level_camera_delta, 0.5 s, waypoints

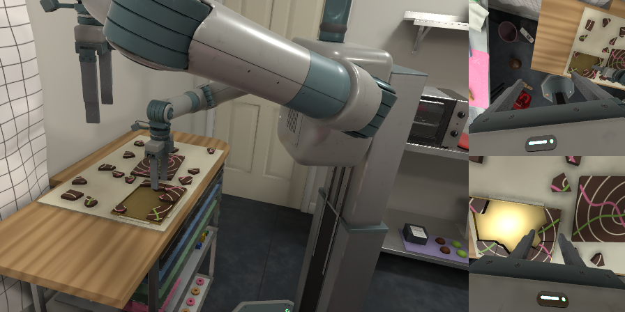R -211 592 1077, 0 100 0, 24 0 97, 63. L -265 222 707, 0 100 0, -14 0 99, 128. Base. Camera 634, 4 40 92, 100 -10 0

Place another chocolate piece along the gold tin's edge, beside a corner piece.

R495481697500484501500 L500500501 B500500500
